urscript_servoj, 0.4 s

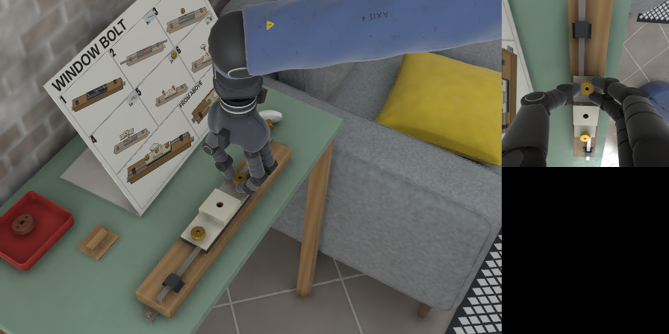R joints -22 124 -5 92 -58 30 -51, 630 -789 69, 1 0 -100, -93 38 -1, 14, tips 0 -19 176, 15 18 177, -15 17 177. Torso joints 449. Base. Camera 466 -67 992, 12 -62 -77, -98 -19 0
servoj([-0.3778, 2.1714, -0.0827, 1.6056, -1.0069, 0.5276, -0.8939])
rq_move(231)
set_thumb([0.000, -0.019, 0.176])
set_index([0.015, 0.018, 0.177])
set_middle([-0.015, 0.017, 0.177])
set_torso([0.449])
set_base([0.000, 0.000, 0.0000])

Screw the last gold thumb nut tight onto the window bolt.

servoj([-0.3844, 2.0834, 0.0361, 1.5824, -1.1571, 0.4622, -0.1149])
rq_move(255)
set_thumb([0.000, -0.011, 0.173])
set_index([0.015, 0.011, 0.175])
set_middle([-0.015, 0.013, 0.176])
set_base([0.000, 0.000, -0.0003])
